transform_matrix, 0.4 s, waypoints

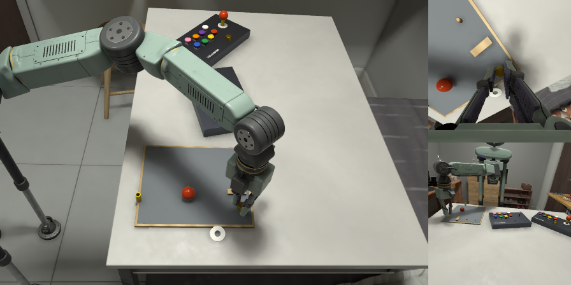R 815 -273 55, 0 0 -100, 74 -67 0, 16. Camera 649 -707 789, 13 64 -76, 99 -11 7
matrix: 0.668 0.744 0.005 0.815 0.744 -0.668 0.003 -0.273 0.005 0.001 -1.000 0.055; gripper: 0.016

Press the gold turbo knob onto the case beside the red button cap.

matrix: 0.668 0.744 0.000 0.834 0.744 -0.668 0.005 -0.122 0.003 -0.003 -1.000 0.079; gripper: 0.006
